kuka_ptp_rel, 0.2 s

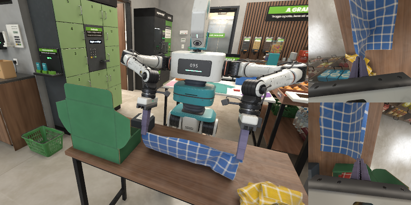R joints 102 23 -107 81 91 -72 147, 586 -111 144, 24 0 -97, 97 2 24, 2. L joints 101 48 -104 88 88 -74 131, 576 295 145, 24 1 -97, -97 -1 -24, 2. Torso joints 404. Base. Camera 1186 205 558, -85 -38 -36, -42 91 2

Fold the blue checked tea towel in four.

R: PTP_REL {A1 0.00, A2 0.64, A3 -0.67, A4 1.76, A5 -3.57, A6 2.53, A7 2.41}
R: GRIP(0.6)
L: PTP_REL {A1 -0.35, A2 0.53, A3 -0.06, A4 1.41, A5 -2.90, A6 2.49, A7 2.17}
L: GRIP(1.8)
